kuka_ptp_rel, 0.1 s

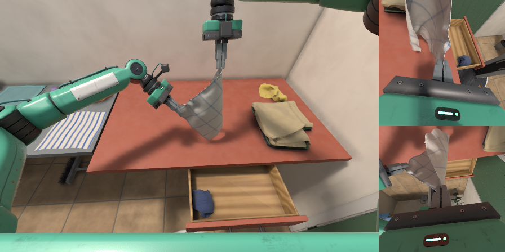R joints 123 13 -123 65 142 -104 35, 622 -103 1204, -39 -5 -92, 12 -99 0, 2. L joints 77 37 -77 92 121 -68 -57, 584 40 1035, -24 -71 -66, -96 27 5, 2. Torso joints 656. Base. Head 0 48. Camera 135 1 1445, 66 0 -75, 0 -100 0

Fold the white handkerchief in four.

R: PTP_REL {A1 0.11, A2 0.73, A3 -0.20, A4 1.12, A5 0.57, A6 1.34, A7 3.06}
R: GRIP(3.8)
L: PTP_REL {A1 1.05, A2 0.72, A3 -0.51, A4 1.10, A5 -1.19, A6 -0.57, A7 1.76}
L: GRIP(0.3)
